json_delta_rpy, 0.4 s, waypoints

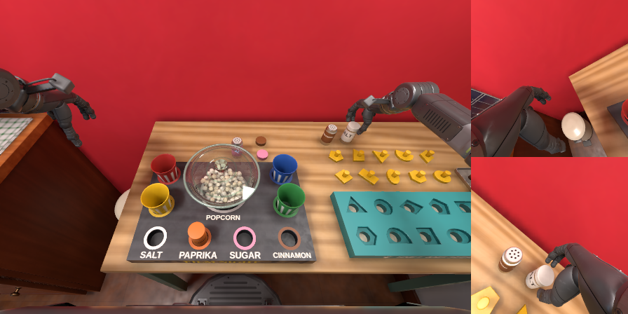R 619 -443 966, 0 0 -100, 100 9 0, 53, tips 15 11 125, 25 79 125, 6 79 126, -10 42 59, -22 41 53. L 452 399 1109, 0 0 -100, -99 -17 0, 86, tips 15 3 125, 24 -98 125, 6 -97 125, -10 -40 66, -21 -39 59. Base. Head 0 52. Camera 68 0 1472, 62 0 -79, 0 -100 0

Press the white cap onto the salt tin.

{"right": {"position": {"x": 0.1, "y": 0.0, "z": 2.0}, "grip": 0.54, "thumb": {"thumb_x": 0.1, "thumb_y": 2.0, "thumb_z": 0.0}, "index": {"index_x": 0.0, "index_y": 1.1, "index_z": 0.0}, "middle": {"middle_x": 0.0, "middle_y": 1.2, "middle_z": -0.1}, "ring": {"ring_x": 0.1, "ring_y": -0.6, "ring_z": 5.5}, "little": {"little_x": 0.4, "little_y": -1.2, "little_z": 4.4}}, "left": {"position": {"x": -0.2, "y": 0.9, "z": -0.3}, "thumb": {"thumb_x": -0.4, "thumb_y": 0.1, "thumb_z": 0.0}, "index": {"index_x": -0.4, "index_y": 0.3, "index_z": 0.3}, "middle": {"middle_x": 0.0, "middle_y": -0.2, "middle_z": 0.0}, "ring": {"ring_x": 0.0, "ring_y": -0.2, "ring_z": -0.1}, "little": {"little_x": 0.3, "little_y": 0.0, "little_z": 0.0}}, "base": {"forward": -0.7, "left": 0.2, "turn_left": 0.0}, "head": {"pan": 0.0, "tilt": -0.1}}
